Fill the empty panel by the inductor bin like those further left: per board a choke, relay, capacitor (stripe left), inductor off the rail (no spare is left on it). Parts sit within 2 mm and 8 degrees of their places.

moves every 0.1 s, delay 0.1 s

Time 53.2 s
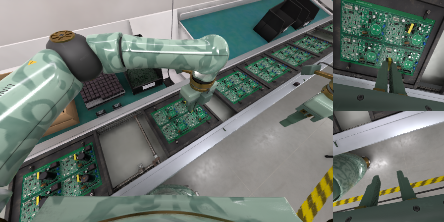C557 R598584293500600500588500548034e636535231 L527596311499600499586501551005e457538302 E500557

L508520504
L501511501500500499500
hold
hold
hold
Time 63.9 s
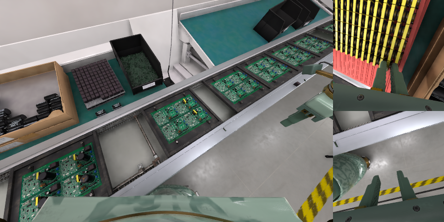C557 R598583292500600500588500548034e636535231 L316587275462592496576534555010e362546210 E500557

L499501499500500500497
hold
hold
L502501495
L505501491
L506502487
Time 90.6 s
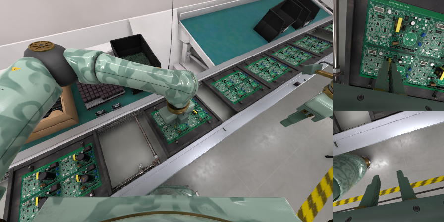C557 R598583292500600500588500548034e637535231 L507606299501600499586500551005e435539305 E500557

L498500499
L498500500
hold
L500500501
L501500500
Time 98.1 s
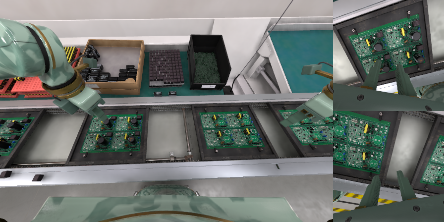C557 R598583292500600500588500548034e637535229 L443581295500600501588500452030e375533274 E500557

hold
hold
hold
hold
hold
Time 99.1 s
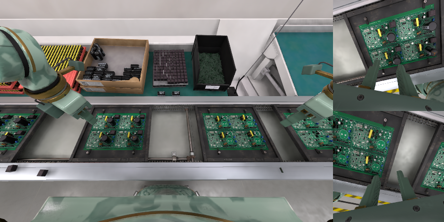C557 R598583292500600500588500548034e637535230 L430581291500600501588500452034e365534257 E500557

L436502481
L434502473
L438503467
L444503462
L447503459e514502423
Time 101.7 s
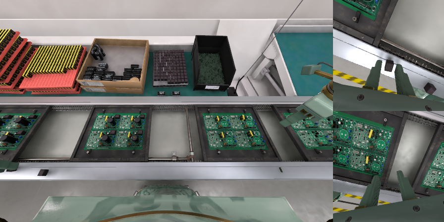C557 R598583293500600500588500548034e637535231 L367605260500600500598500521027e370539188 E500557

hold
hold
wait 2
L501499500500500500494
hold
hold
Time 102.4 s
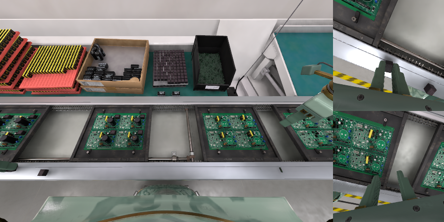C557 R598583293500600500588500548034e637535231 L367605260500600501598500521014e370539187 E500557

L500500499
L500498499
L500492500e500499501
L502484501500501500500e500497501
L512475505500506500500e498494504
L526471510499512500500e494491509
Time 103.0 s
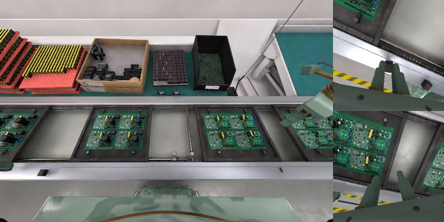C557 R598583292500600500588500548034e637535231 L369598261500600501599500517014e370537188 E500557

L542479517499519500500e488493523
L553491525500525500500e482497536
L552497533500527499500e480499555
L548498540500527499500e481500568
L553498542500527499500
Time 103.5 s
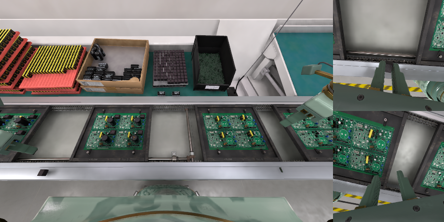C557 R598583292500600500588500548034e637535231 L395592275500600500596500474014e361535211 E500557

L560497540500527500500
L566498532500527500500
L569498525500528499500e515500584
L569497516501528499500e525498579
L569497509501528499500
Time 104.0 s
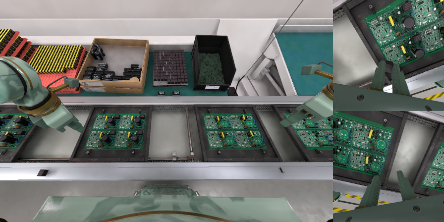C557 R598583293500600500588500548034e637535231 L426591291499600499574500433014e362536249 E500557

L565498508500527499500
L561498512500527499500
L561497517500527499500
L561497521500527499500
L557498522500525499500
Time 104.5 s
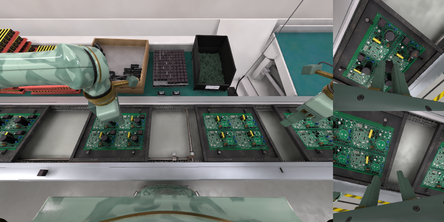C557 R598583292500600500588500548034e637535231 L460590297500600499532499405014e385535285 E500557

L552498521501523499500
L538499516501517499500
L523499510501511500500
L510499505
hold
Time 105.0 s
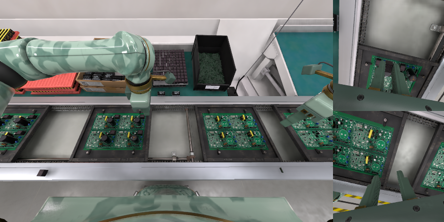C557 R598583292500600500588500548034e637535231 L481589305499600499500499400014e409536300 E500557

L500500500500500499500
hold
hold
hold
B500496500
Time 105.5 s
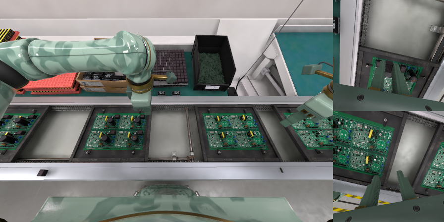C557 R598583292500600500588500548034e637535231 L481589306500600499500499400014e408537299 E500557

B499489500
B499480501
B499472501
B498466501
B498460501
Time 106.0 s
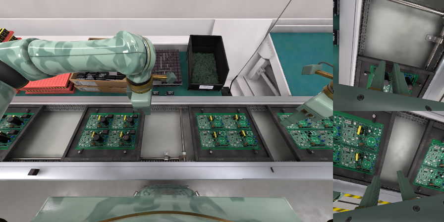C557 R598583292500600500588500548034e635535231 L481589306500600499500499400014e407537299 E500557

B498454501
B497450501
B497446501
B497445501
B497444501
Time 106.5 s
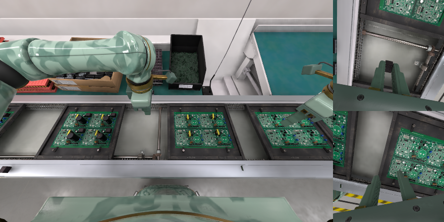C557 R598583292500600500588500548034e633535231 L481589306500600499500499400014e405537300 E500557

B498445501
B498447501
B497449501
B497454501
B498458501
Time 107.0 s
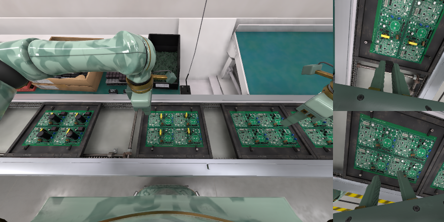C557 R598583292500600500588500548034e634535231 L481589306500600499500499400014e406537300 E500557

B499464501
B499471500
B499479500
B499487500
hold
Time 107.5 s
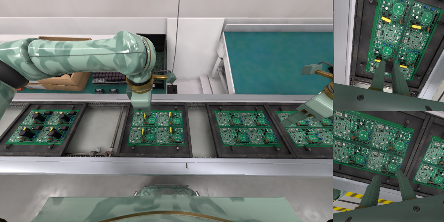C557 R598583292500600500588500548034e636535231 L481589306500600499500499400014e408537299 E500557

hold
hold
hold
hold
hold
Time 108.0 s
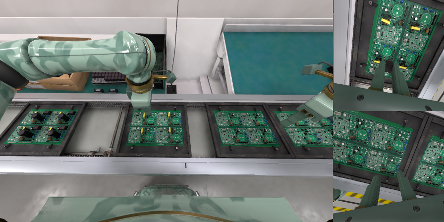C557 R598583292500600500588500548034e636535231 L481589306500600499500499400014e408537299 E500557

hold
L502503506
L505508513
L507520518500501500500
L507530518
L504529511501501500500
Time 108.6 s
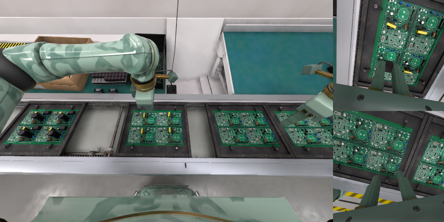C557 R598583292500600500588500548034e637535231 L483594311500600499499499400014e411540300 E500557

L501520504
L500511500
hold
hold
hold
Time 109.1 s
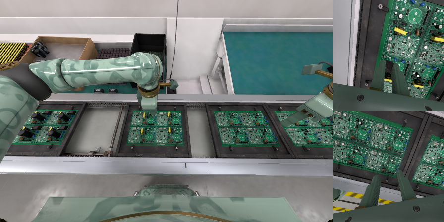C557 R598583292500600500588500548034e637535231 L484603314500600500498500400014e413548300 E500557

hold
L501502501
L501505501
L501507501
L501506501
L500504500
L500502499
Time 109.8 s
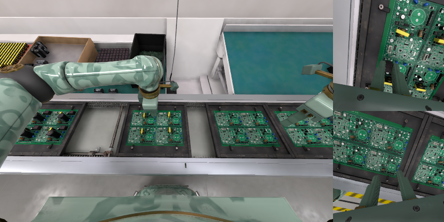C557 R598583292500600500588500548034e637535231 L485606314500600500498500400014e413549300 E500557

hold
L500500500
L500500501
hold
L501499500
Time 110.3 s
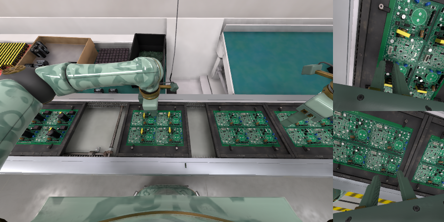C557 R598583292500600500588500548034e637535231 L485607315500600500498500400014e413550300 E500557

L501499499
L500501499
L499502499
hold
hold
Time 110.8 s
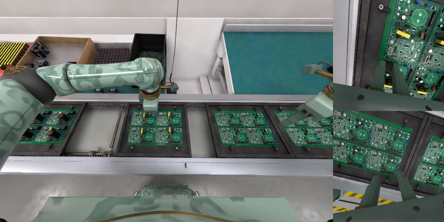C557 R598583292500600500588500548034e637535231 L485607314500600500498500400014e413550300 E500557

L499499500500500500510
L499499500500500500508
hold
L500500499
hold
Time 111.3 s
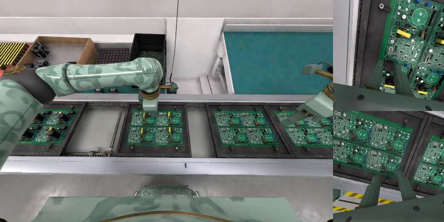C557 R598583292500600500588500548034e637535231 L485607315501600500498500400022e413550300 E500557

hold
hold
R506500497500501500500 L500492500
R515501494500503500500 L498483499500498500500
R529501488500506500500 L485476493500490500500
R541502484500508500500 L470473487500480500500
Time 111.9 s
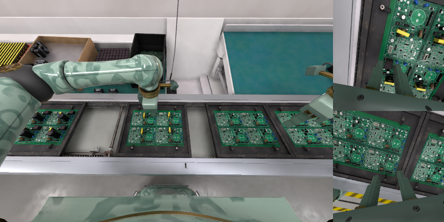C557 R603584291500600500589500545034e637535224 L484603314500600500501500400022e410545299 E500557

R549502481500509500500 L456474482500470500500e456476482
R554503479500511499500e495507464 L447477479500464500500e450477474
R556504478500511499500e494508469 L444479478499463500500e447477466
R558504478500511500500e494507474 L443479477499462500500e448478459
R558503478500511500500e495504481 L447480478499464500500
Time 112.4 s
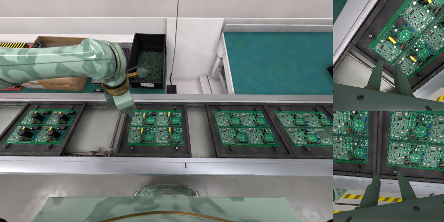C557 R631586280499600500596501528034e634539206 L458590304501600501557500418022e384533284 E500557

R557503477500511499500e495505485 L454483481499468500500
R557503478500511499500e497503491 L467488486499477501500
R558504479500512499500e499505498 L478493491499485501500
R558504479500511499500e501503503 L489495496
R557504479499511499500e502502508 L496499498499498501500
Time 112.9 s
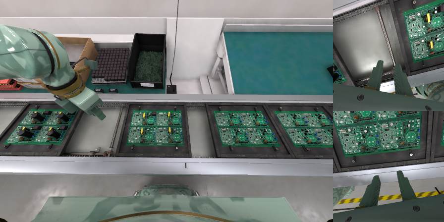C557 R660587270499600501600501509034e633540202 L440583297501600501586500450022e372529269 E500557

R552503482500510499500e504501513
R546503483500509499500e505500516
R533501488500507498500
R520500493500504498500
R510499498
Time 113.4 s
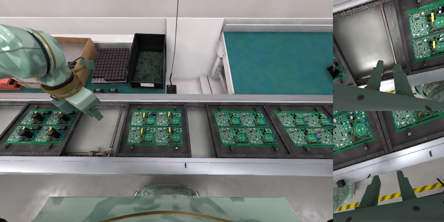C557 R685589260499600500600501491034e634541208 L439583297500600500587500451022e372529269 E500557

hold
hold
hold
hold
B500496500
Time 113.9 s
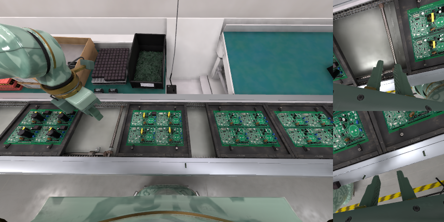C557 R688589260500600500600500490034e635540210 L439583297500600500587500451022e372529269 E500557

B500490500
R501501499 B500482500
B500475499
B500468499
B500462499
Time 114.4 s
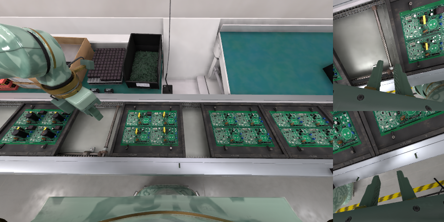C557 R688589259500600500600500490034e637540210 L439583297500600500587500451022e374529269 E500557

B500457500
B500453499
B500449499
B500445499
B500444499
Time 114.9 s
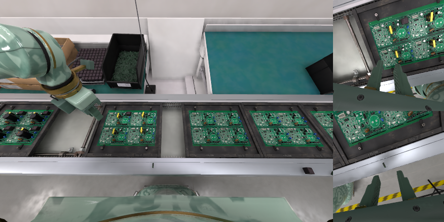C557 R688589259500600500600500490034e638540210 L439583297500600500587500451022e375529269 E500557

B500444499
B500445499
B500445499
B500448499
B500451499
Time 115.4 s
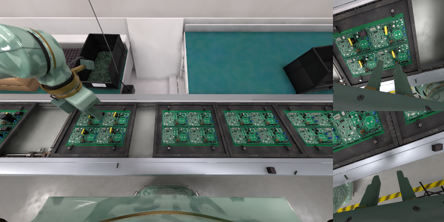C557 R688589259500600500600500490034e634540210 L439583297500600500587500451022e371529269 E500557

B500456499
B501461499
B501467500
B500473500
B500480500
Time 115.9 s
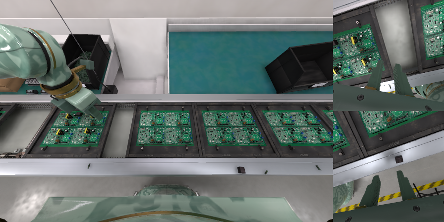C557 R688589259500600500600500490034e634540210 L439583297500600500587500451022e371529269 E500557

B500487499
B500494500
hold
hold
hold
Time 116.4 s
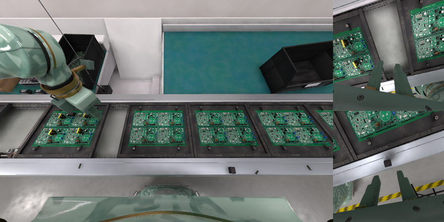C557 R688589259500600500600500490034e635540210 L439583297500600500587500451022e372529269 E500557

hold
hold
hold
R500504502
R500510504
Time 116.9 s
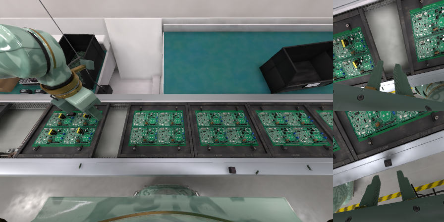C557 R688590260500600500600500490034e635540210 L439583297500600500587500451022e372529269 E500557

R500512505
R500510505500499500500
R500506503
hold
hold
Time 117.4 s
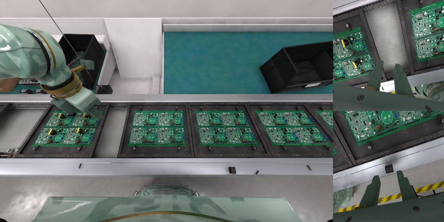C557 R688595262500600500600500491034e635541211 L439583297500600500587500451022e372529269 E500557

hold
hold
R501504500500500500497
R501510500
R501516500
R501520500500499500500
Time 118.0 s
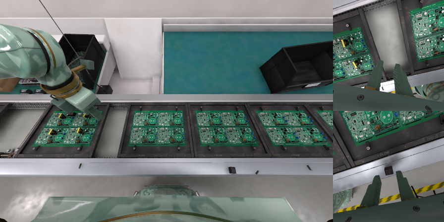C557 R688598262500600500600500491031e635541212 L439583297500600500587500451022e372529269 E500557

R500517499
R500511499
R500505500
R500501500
hold
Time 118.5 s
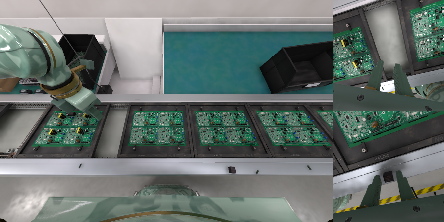C557 R688604262500600500600500492031e635541213 L439583297500600500587500451022e372529269 E500557

R500499499500500500480
hold
R500500500
hold
hold
R500500500500500500492
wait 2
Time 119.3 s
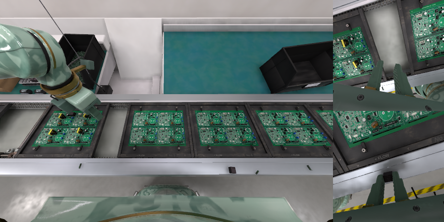C557 R688604262500600500600500492018e635541213 L439583297500600500587500451022e372529269 E500557

R500491500
R497482501500499500500
R485474504500490500500e498502490
R471472510500479500500e496503486
R456480516500469500500e496504485
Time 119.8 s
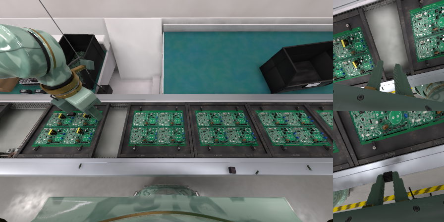C557 R684596263501600500600499502018e635541211 L439583297500600500587500451022e372529269 E500557

R443492521500460501500e496504486
R438498523500456501500e497504491
R438498523499456501500e499502497
R438498522499456501500e501501504
R437498523500455501500e503500510
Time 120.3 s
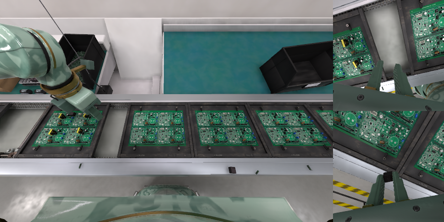C557 R653592275501600500571499570018e633543205 L439583297500600500587500451022e372529269 E500557

R436499523500455502500e504499516
R437498523500456502500e505495523
R436498524500455501500e506492529
R436498524500455501500e505491537
R437498523499456501500
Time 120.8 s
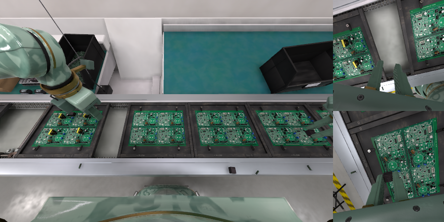C557 R620591287501600500496500600018e636541215 L439583297500600500587500451022e372529269 E500557

R437498523500455501500
R437498522500456501500
R436498523500455501500
R437498523500456501500
R437498523500455501500e478481564
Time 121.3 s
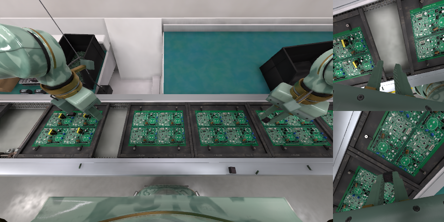C557 R586590300501600499423501564018e635533243 L439583297500600500587500451022e372529269 E500557

R441498521500458501500
R446497520500462501500
R460499514500473502500
R475499509500483502500
R489499504500491501500
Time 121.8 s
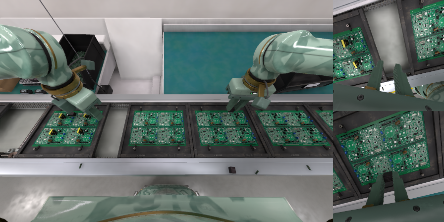C557 R559590309501600499400501504018e622527272 L439583297500600500587500451022e372529269 E500557

hold
R499500500
hold
hold
B500504500
B500510500
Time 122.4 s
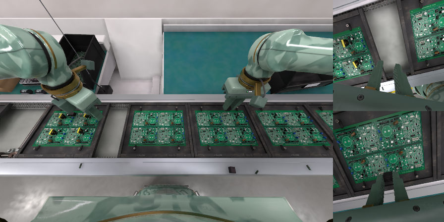C557 R557590310500600499400500499018e620527274 L439583297500600500587500451022e372529269 E500557

B500517500
B500523500
B500530500
B499536500
B499541500
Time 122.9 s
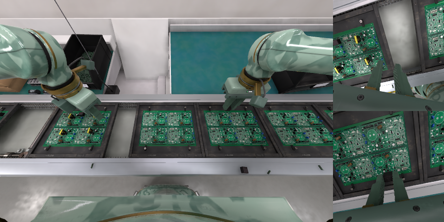C557 R557590310500600499400500499018e622527274 L439583297500600500587500451022e373529269 E500557

B500546501
B500551501
B499556500
B499560500
B500562500
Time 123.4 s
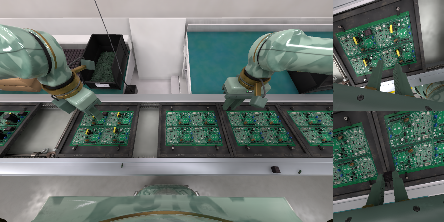C557 R557590310500600499400500499018e623527274 L439583297500600500587500451022e375529269 E500557

B500563501
B499564501
B499565500
B500566500
B500564501
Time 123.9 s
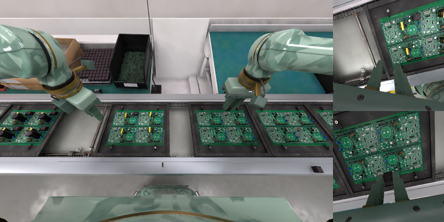C557 R557590310500600499400500499018e624527275 L439583297500600500587500451022e375529269 E500557

B499564501
B499561500
B500558500
B500554500
B499550500
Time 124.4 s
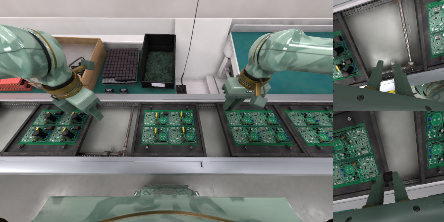C557 R557590310500600499400500499018e623527274 L439583297500600500587500451022e375529269 E500557

B499545501
B500539501
B500533500
B500527500
B500521500
